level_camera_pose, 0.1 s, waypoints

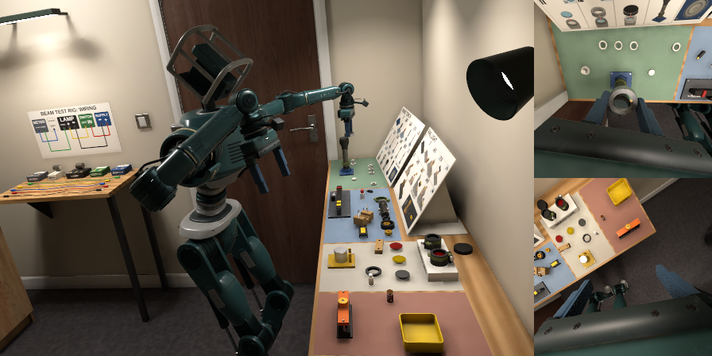R -30 360 987, 25 96 -14, -48 0 -88, 110. L 327 516 1932, 0 100 0, -37 0 -93, 46. Base. Camera 723, -5 34 94, 99 14 0
R492590497525596486452500412110 L582629733500600500463500407046 B500500500

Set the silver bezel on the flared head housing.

R493590497524596486452499412110 L581629733500600500463500407040
